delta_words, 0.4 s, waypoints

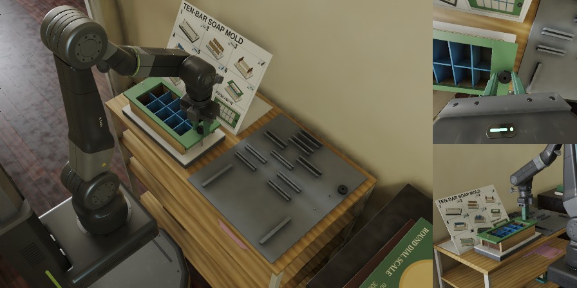R -51 989 857, 0 100 0, 84 0 -54, 29. Base. Camera 1824, 0 78 63, 100 0 0

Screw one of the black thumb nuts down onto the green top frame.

R right 0 tipaway 0 open 15 B500500500
